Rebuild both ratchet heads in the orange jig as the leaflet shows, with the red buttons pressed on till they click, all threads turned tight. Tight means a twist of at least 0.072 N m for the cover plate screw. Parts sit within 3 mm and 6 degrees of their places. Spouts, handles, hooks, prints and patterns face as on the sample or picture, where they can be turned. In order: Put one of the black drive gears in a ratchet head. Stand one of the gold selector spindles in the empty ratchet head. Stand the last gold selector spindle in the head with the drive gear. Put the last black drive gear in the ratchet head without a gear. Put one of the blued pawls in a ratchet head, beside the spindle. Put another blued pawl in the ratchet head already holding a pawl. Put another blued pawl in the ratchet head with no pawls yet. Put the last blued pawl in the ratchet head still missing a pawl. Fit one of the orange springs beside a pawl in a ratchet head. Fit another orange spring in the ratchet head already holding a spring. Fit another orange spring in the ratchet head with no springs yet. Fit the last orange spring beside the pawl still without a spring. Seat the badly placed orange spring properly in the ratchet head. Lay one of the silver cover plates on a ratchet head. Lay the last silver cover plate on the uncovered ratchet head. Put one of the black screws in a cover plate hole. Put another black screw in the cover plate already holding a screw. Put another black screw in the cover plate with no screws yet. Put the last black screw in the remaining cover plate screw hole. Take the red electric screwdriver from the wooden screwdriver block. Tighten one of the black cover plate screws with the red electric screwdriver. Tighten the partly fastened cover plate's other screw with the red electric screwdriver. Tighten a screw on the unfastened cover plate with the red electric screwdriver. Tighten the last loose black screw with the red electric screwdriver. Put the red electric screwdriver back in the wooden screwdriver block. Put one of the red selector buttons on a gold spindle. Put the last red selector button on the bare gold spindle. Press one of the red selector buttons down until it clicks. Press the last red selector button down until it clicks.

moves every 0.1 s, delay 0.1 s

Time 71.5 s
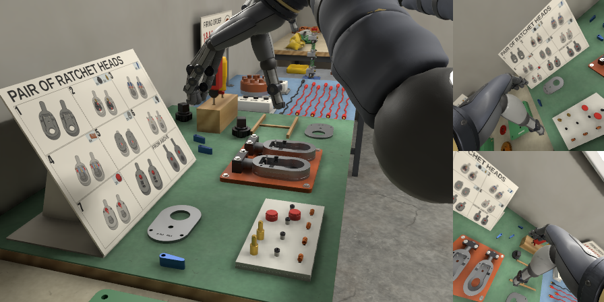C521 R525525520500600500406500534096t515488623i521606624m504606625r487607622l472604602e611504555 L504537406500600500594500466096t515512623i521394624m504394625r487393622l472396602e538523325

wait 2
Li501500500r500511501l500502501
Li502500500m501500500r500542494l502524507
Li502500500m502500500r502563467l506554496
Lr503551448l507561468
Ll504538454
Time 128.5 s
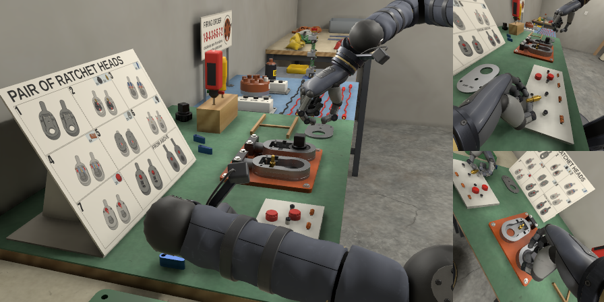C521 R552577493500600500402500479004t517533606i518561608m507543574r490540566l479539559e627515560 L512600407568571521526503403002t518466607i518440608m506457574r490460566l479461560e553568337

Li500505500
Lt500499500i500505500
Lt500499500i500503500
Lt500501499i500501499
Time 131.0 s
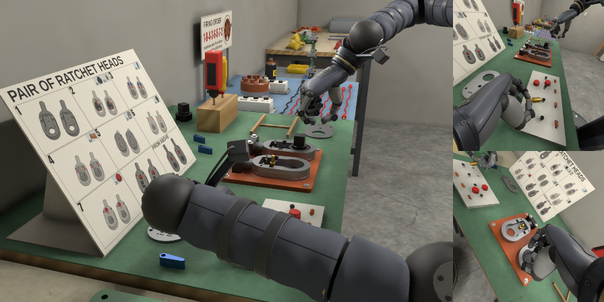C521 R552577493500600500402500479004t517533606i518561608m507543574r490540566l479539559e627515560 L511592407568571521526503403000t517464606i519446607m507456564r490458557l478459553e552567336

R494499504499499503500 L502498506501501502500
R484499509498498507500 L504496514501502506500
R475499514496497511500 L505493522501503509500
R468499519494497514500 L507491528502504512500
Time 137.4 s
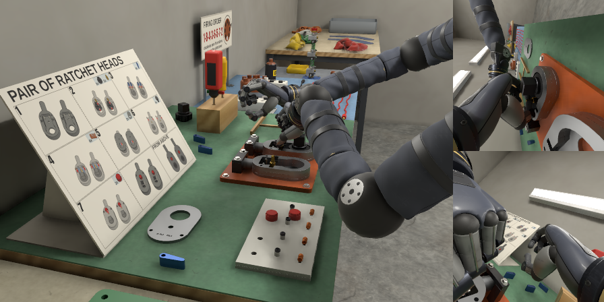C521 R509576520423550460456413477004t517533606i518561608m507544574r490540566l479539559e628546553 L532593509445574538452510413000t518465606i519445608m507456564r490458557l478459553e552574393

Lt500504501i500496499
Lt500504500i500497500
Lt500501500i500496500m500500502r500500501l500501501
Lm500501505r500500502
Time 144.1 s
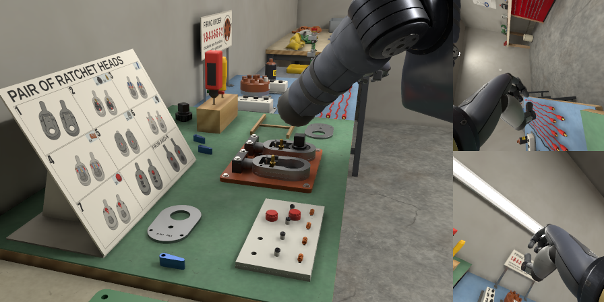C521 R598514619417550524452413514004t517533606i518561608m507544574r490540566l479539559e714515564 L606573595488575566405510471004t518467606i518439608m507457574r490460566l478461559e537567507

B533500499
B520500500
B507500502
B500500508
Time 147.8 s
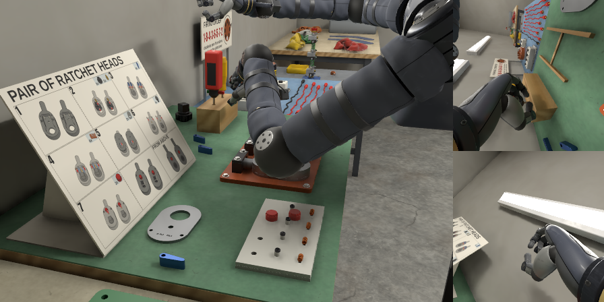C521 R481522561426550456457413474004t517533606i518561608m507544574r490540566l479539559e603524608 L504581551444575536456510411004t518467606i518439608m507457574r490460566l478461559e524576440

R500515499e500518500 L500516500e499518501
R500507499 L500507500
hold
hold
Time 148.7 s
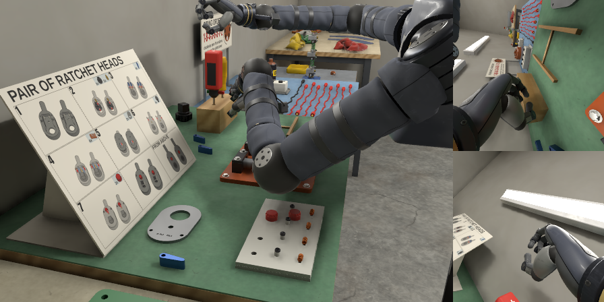C521 R481527561426550456457413475005t517532607i518562609m507544574r490540566l479539559e603528608 L504586551444575536456510411004t518467606i518439608m507457574r490460566l478461559e524580440

Rt500470518i496533517
Rt500465513i499538509
Rt499472504i501525501
Rt498483499i501512498
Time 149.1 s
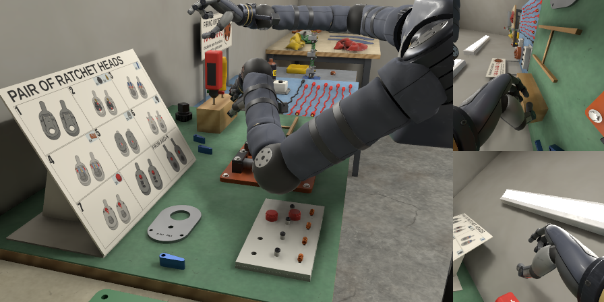C521 R481527561426550456457413475061t517497625i515601625m507544574r490540566l479539559e603528608 L504586551444575536456510411004t518467606i518439608m507457574r490460566l478461559e524581440

Rt498491498i500504499
hold
hold
hold
hold
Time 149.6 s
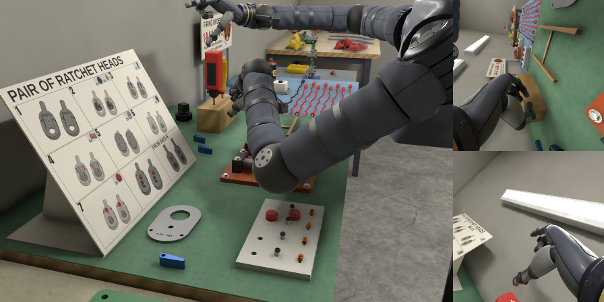C521 R481527561426550456457413475072t515488623i515605624m507544574r490540566l479539559e603528608 L504586551444575536456510411004t518467606i518439608m507457574r490460566l478461559e524581440

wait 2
R496500501t500504501i500496501 L499500496t500502500i500498500
R491500503t500516502i500484502 L498500490499500499500t499506501i499494500
R482500506501500500500t500517502i500483502 L495500477498500497500
R475500508503499499500t500514500i500486500 L493500465498499496500t500504500
R477499510506498497500t500511500i500489500 L491500456497499495500
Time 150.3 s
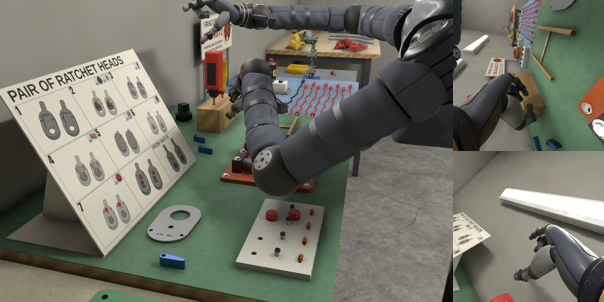C521 R476527564426550456457414474049t515503625i515590626m507544574r490540566l479539559e596527606 L503586544446577535457510410012t517472607i517434608m507457574r490460566l478461559e522581433

R483498511511497496500t500512500i500489500 L490499451496499494500
R489497513515496495500t500504500i500497500 L490499449496500493500
R491498515517496494500t500508500i500494500m500500498r500501498l500500498 L490499449496500493500
R491499515517496494500t500502500m499500500r501500500l500500501 L489499449496499494500
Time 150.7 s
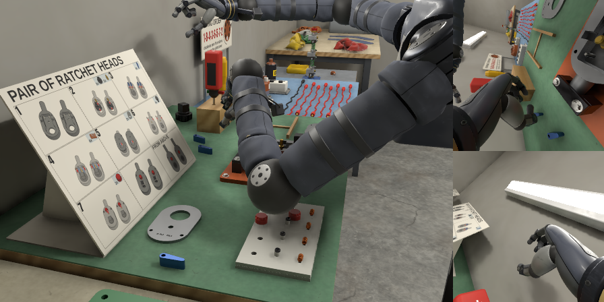C521 R469527569432562462454423457034t515513625i515580625m507544574r490540566l479539559e589516603 L499587523452583530458509410013t518473606i517433608m507457574r490460566l478461559e519580415

R491503515517495494500t500503500l500500501 L489500449496499494500
R493513514518495494500t500499500i500499500m500500501r500500501 L489500449496499494500e503495460
R495524513518495493500t500505499i500494499m500500499r500500499l500500499 L489500449496499493500e505494462
R497534512517495493500t500502500i500499500m500500501r499500500l500499500 L490499450496499493500
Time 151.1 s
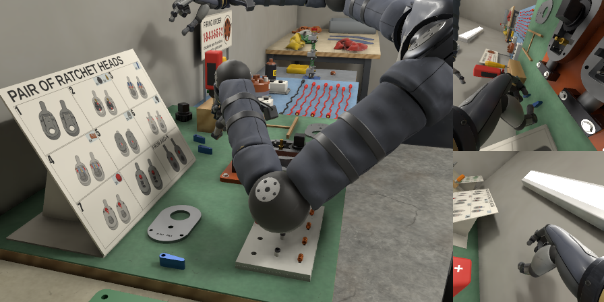C521 R466531576440576475451441435029t515516625i515576626m506543574r490540566l479539560e582509599 L494586501459588525460508409013t518473606i517433608m507457574r490460566l478461559e521578397

R497540512517495494500t500504500i500496500m501500500 L489499450496500494500
R498545512518495494500t499500500i500502500m500500501r500500501 L489500450496500494500
R499545511517496494500 L489500450496499494500
R500545509515496495500t500499500l501501500 L490500450496499494500
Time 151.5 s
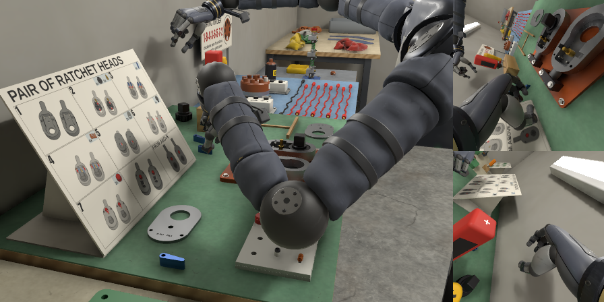C521 R465552582450587495453467418025t515519624i515574625m506543574r490540566l478538560e576511596 L489586476468593519462506408013t518473606i517433608m507457574r490460566l478461559e524572381

R502545507512497496500 L490500449496499493500
R504545503507498498500e496511500 L489501449496499493500
R506544500 L489504450496500494500
R507541499 L489506450496500494500
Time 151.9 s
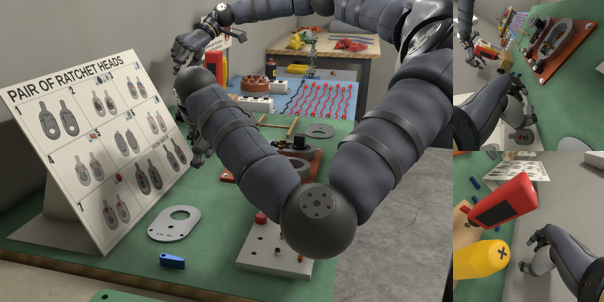C521 R467571584453588503454479414026t515518624i515575625m506543574r490540566l479539560e574516596 L485587454477596514463505407013t518473606i517433608m507457574r490460566l478461559e530566368

R507536499 L490508450496499494500
R504525498 L490508450496499494500
R502513499 L490509449496499494500
R501504499 L489509449496499494500
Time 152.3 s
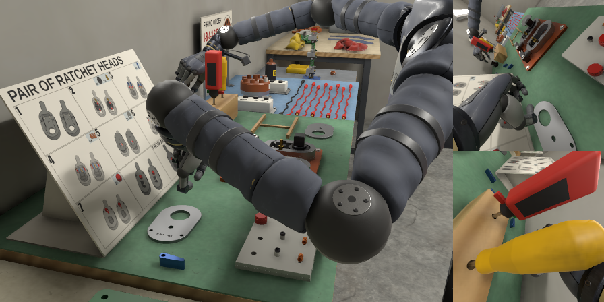C521 R469582584453588503454479414026t515518624i515575625m506543574r490540566l479539560e574522597 L482590435485598509464503407013t518473606i517433608m507457574r490460566l478461559e536560359

L490509449496499494500
R500500500500500499500 L489508450496500494500
L490508450496500494500
L490508454496499494500
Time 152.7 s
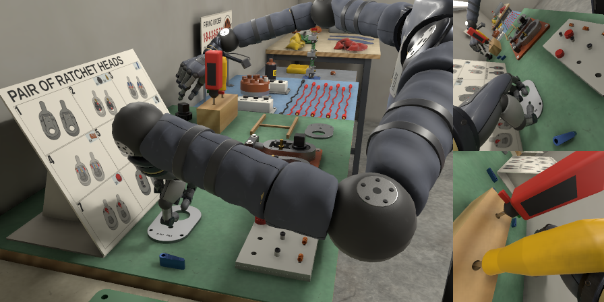C521 R469583584454589503454479414026t515518624i515575625m506543574r490540566l479539560e574522597 L477594413493600504465502406013t518473606i517433608m507457574r490460566l478461559e538557355

L492507460496499495500
L495504474497500497500
L497502486
L499501495499500499500
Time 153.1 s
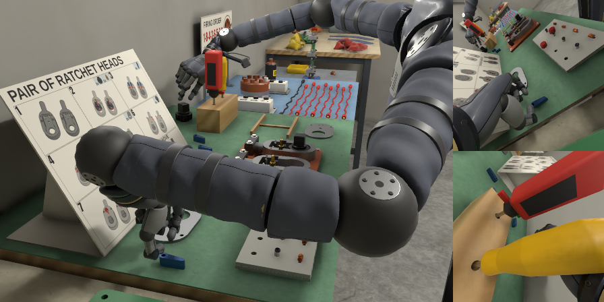C521 R469583584454589503454479414026t515518624i515575625m506543574r490540566l479539560e574521597 L475597398500600500466500406013t518473606i517433608m507457574r490460566l478461559e537555355

hold
hold
R500502500
R499506500
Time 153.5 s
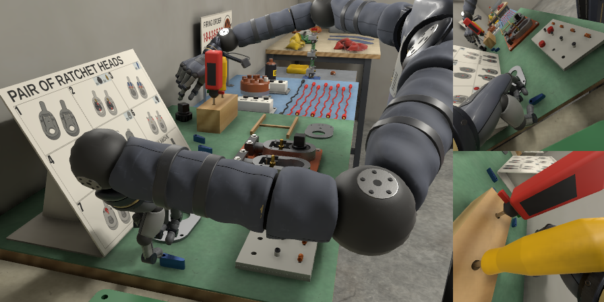C521 R469583584454589503454479414026t515518624i515575625m506543574r490540566l479539560e574522597 L475597397500600500466500406013t518473606i517433608m507457574r490460566l478461559e537555356

R497511500
R496514500
R496512500
R497508501
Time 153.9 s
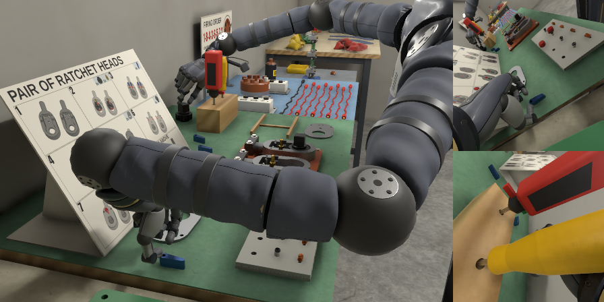C521 R467588584454589503454479414026t515518624i515575625m506543574r490540566l479539560e572525596 L475597397500600500466500406013t518473606i517433608m507457574r490460566l478461559e537555356

R499503500
hold
Rt500505500i500497500
Ri500496500
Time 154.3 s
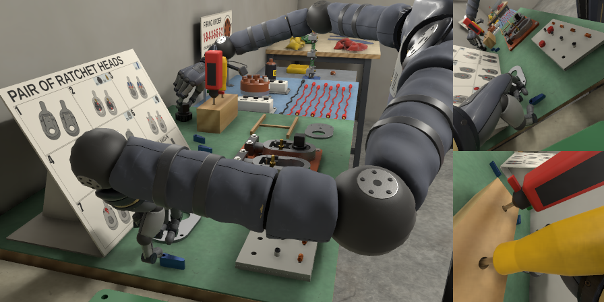C521 R467589584454589503454479414026t515519624i515575625m506543574r490540566l479539560e571526596 L475597397500600500466500406013t518473606i517433608m507457574r490460566l478461559e537555356

Rt500505500i500496500
Rt500504500i500496500
Rt500504500i500496500
Rt500504500i500496500
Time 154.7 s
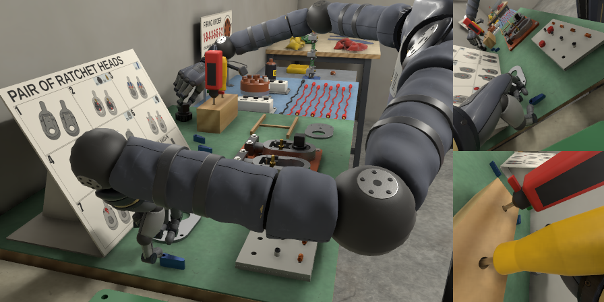C521 R467589584454589503454479414017t515524624i515570625m506543574r490540566l479539560e571526596 L475597397500600500466500406013t518473606i517433608m507457574r490460566l478461559e537555356

Rt500499500i500496500
R500500500i500496500
Ri500498500
Rt500509498i500493498m500500499r500500499l500500499
Rt501517496i502487496m500500497r500500497l500500497
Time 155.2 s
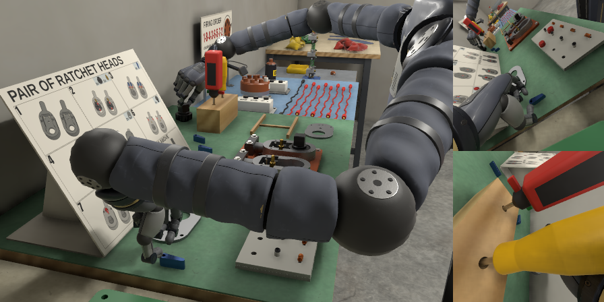C521 R467589584454589503454479414016t515524624i516567625m506543574r490540566l479539560e571526596 L475597397500600500466500406013t518473606i517433608m507457574r490460566l478461559e537555356

Ri502487496
Rt501515496i502486496m500500497r500500497
Rm500500497r500500497l501500498
Rt502515496i502485496m500500497r500500497l501500498
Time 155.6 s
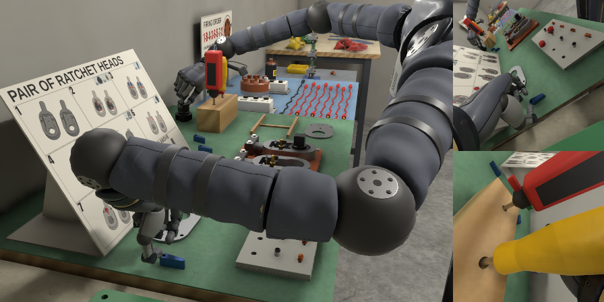C521 R467589584454589503454479414012t515528624i516565625m506544571r490540563l479539557e571526596 L475597397500600500466500406013t518473606i517433608m507457574r490460566l478461559e537555356

R500495502501501501500m500500497r500500497l501500498
R500490504502502501500t502515496i502485495m500500497r500500497l500500498
R500483510504504502500t502517495i502484495m500500497l500500498
R500475513505506503500t502520494i502483494m500500497r500501497l500500498
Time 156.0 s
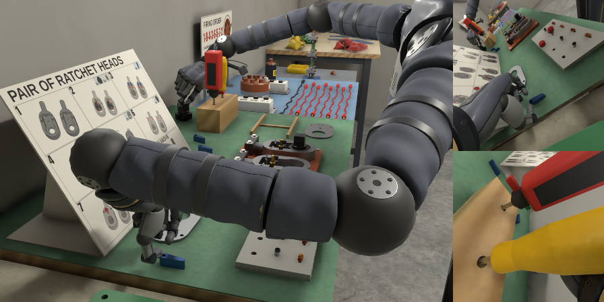C521 R467588585454588506453481414011t516528624i517564625m506544567r491540560l479540554e573523596 L474597398500600500466500406013t518473606i517433608m507457574r490460566l478461559e537555356

R499466510505505504500m500500497l500501498
R497463502505502504500t502522493i502482493m500501498
R495466491503498502500m500501498r499501499
R494471480502496501500
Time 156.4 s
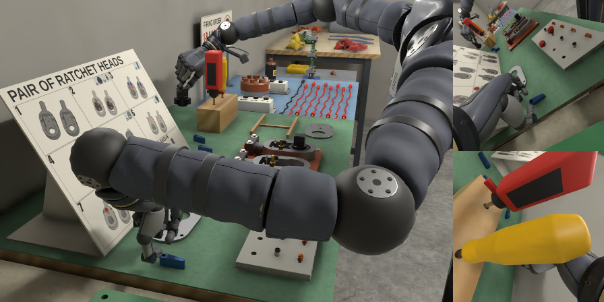C521 R466574589450585515449484415011t516528624i517563625m506544564r491541557l479541552e575515597 L475597398500600500466500406013t518473606i517433608m507457574r490460566l478461559e537555356

R492474468501494499500i501482494r499501499l500501499
R492475461501493498500
R494478459501493498500
R496482462500494498500r500502499
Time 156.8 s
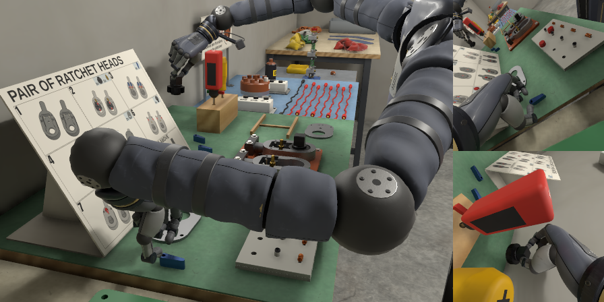C521 R462564575450586511457487411011t516528624i515564625m506545562r490541556l478542551e571508592 L474597398500600500466500406013t518473606i517433608m507457574r490460566l478461559e537555356

R501486463500496498500e493482489
R506490462500498498500
R510494464500500498500
R514499467500501498500
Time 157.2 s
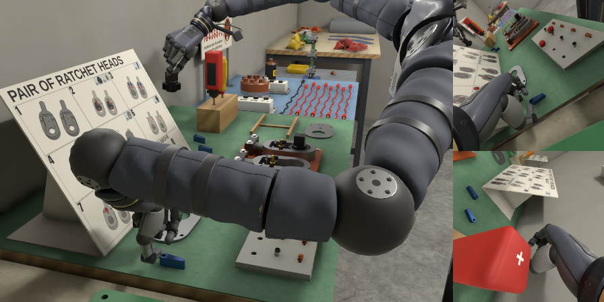C521 R463559557453588509461488409011t516528624i515564625m506545562r490543556l478542551e569500588 L474597397500600500466500406013t518473606i517433608m507457574r490460566l478461559e537555356

R521508474500504498500
R529517480500508499500
R534522483500510499500
R534522483500508500500
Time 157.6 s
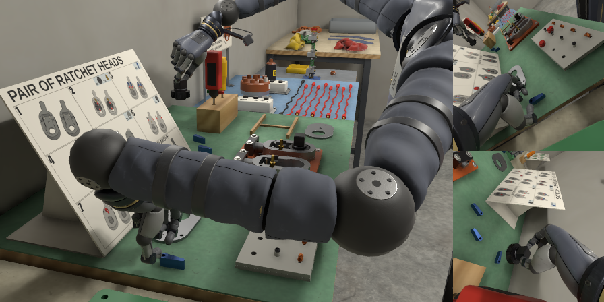C521 R472565548455588513453489412011t516529624i515564625m506545562r490543556l478542551e573491586 L474597397500600500466500406013t518473606i517433608m507457574r490460566l478461559e537555356

R530520482499502500500
R527519482497495500500
R529522480496489500500
R532525477495484500500
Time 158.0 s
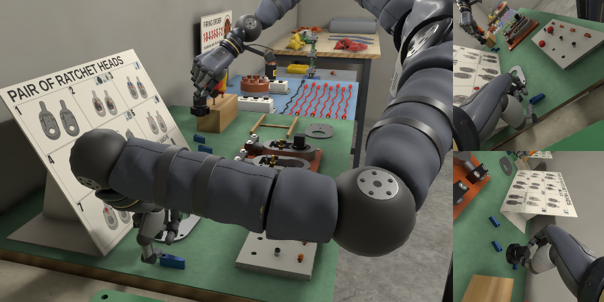C521 R485574540455589511453487412011t516529624i515564625m506545562r490543556l478542551e576493590 L474597397500600500466500406013t518473606i517433608m507457574r490460566l478461559e537555356

R532525476495483500500
R529523478495485500500
R520518483496489500500
R512514490498494500500
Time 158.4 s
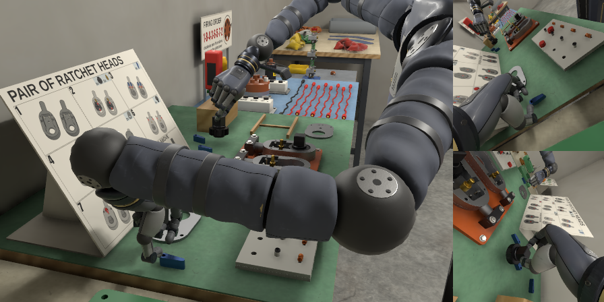C521 R499586529455589493475480405011t516529624i515564625m506545562r490543556l478542551e579509598 L475597397500600500466500406013t518473606i517433608m507457574r490460566l478461559e537555356

R505509496499497501500
R502506499t500521493i503481493
hold
hold
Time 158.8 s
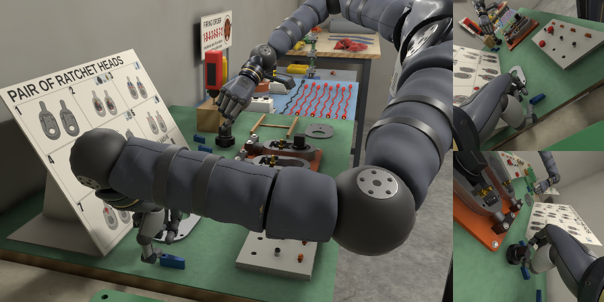C521 R500589528454588491478479405010t514529624i515564625m506545562r490543556l478542551e579512599 L475597397500600500466500406013t518473606i517433608m507457574r490460566l478461559e537555356

hold
R500502501
R500503501t503515496i503485495
Rt501505499i501495499
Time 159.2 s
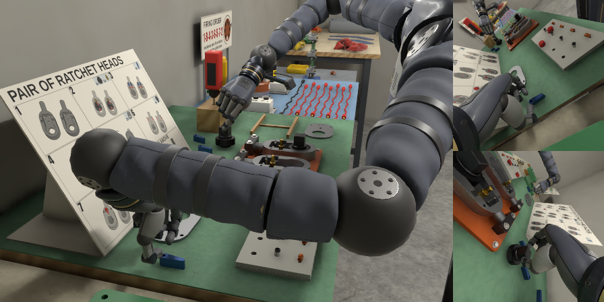C521 R500589528454588491478479405010t513529624i515565625m506545562r490543556l478542551e579513599 L475597397500600500466500406013t518473606i517433608m507457574r490460566l478461559e537555356

Rt500499500i500501500
Rt500497500i500501500
Rt500496500i500502500
Rt500495500i500502500
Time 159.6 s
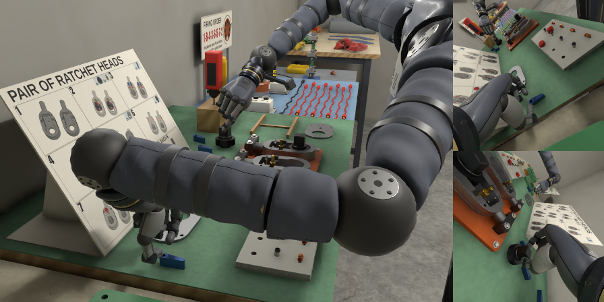C521 R500589528454588491478479405014t513528624i515568625m506545562r490543556l478542551e579513599 L475597397500600500466500406013t518473606i517433608m507457574r490460566l478461559e537555356

Rt501491501i500507500m500499505r500498504l500499504
R500500500i500508499m500498507r500499503l500499503
Rm500499509r500498507l501498506
Rt501498500i500501500m500500506r500499504l500499503
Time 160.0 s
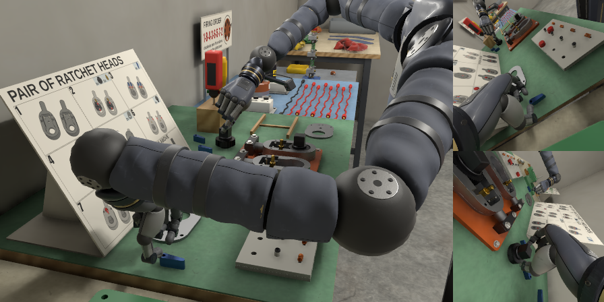C521 R500590528454588491478479405025t514519625i515576625m506543568r490542559l478541554e579513599 L475597397500600500466500406013t518473606i517433608m507457574r490460566l478461559e537555356

R500499500m500501504l500500503
R500496500m500501502r500500502l500500502
R500492500t500502500i500497500m500500502r500500504l501499503
R501486500500500499500t500506499i500496499m500500501r500500503l501499502
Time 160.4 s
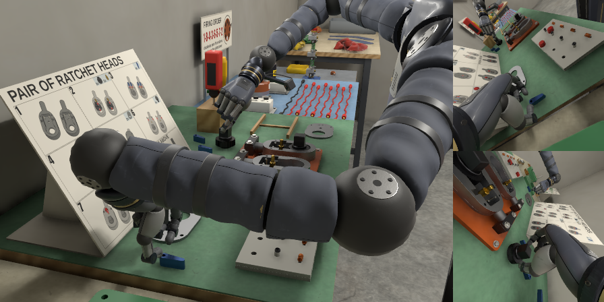C521 R500588528454588491478479405026t515518624i515576625m506544573r490541563l478540558e579512599 L475597397500600500466500406013t518473606i517433608m507457574r490460566l478461559e537555356

R500483500500500497500t500502500i500498500
R499487500501500494500t501507499i501493499m500500499
R498494500503499491500t500498500i500500501m500500501
R497498499503498487500m500500501
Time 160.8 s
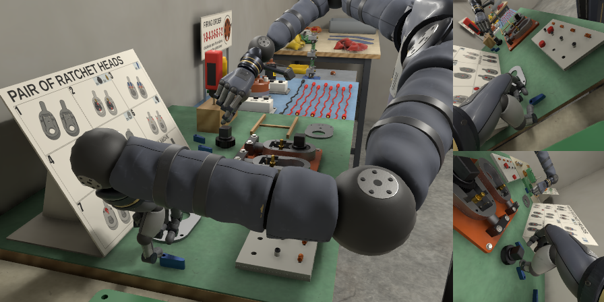C521 R500583528460591492477482404018t515524624i516570625m506543574r490541566l479539559e578505596 L475597397500600500466500406013t518473606i517433608m507457574r490460566l478461559e537555356

R496499499503499484500m500500501
R497499500504499483500e480489483
R497499500504498483500e480496485
R497499499504498484500e482502488
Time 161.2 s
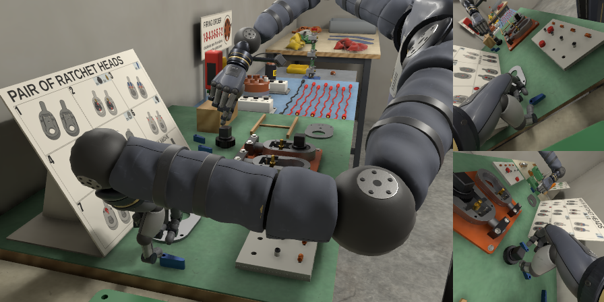C521 R499583528482598496476492403023t515520624i515573626m506543575r490541566l479539559e570501589 L475597397500600500466500406013t518473606i517433608m507457574r490460566l478461559e537555356

R497499499503499487500
R499500500502500491500e490506494
R500500500501500495500
hold
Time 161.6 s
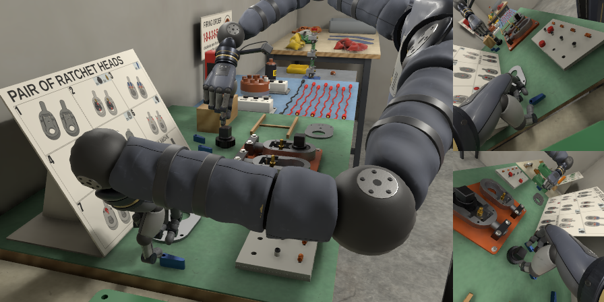C521 R499583528500600500477500403023t515520624i515573626m506543575r490541566l479539559e565503587 L474597397500600500466500406013t518473606i517433608m507457574r490460566l478461559e537555356

hold
R500500500
hold
hold
R500500499500503500500
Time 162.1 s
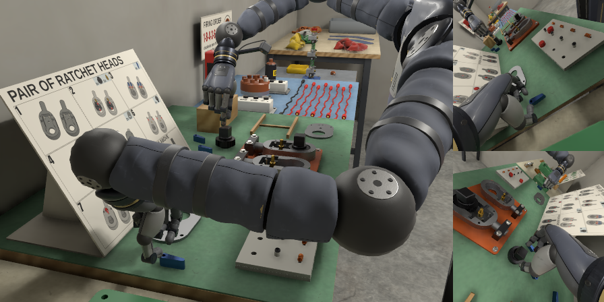C521 R499583528500600500477500403023t515520624i515573626m506543575r490541566l479539559e565503586 L475597397500600500466500406013t518473606i517433608m507457574r490460566l478461559e537555356

R500500498500507500500
R499499498500510500500e504499503
R499500498500511500500
R499504498500507500500e502501502
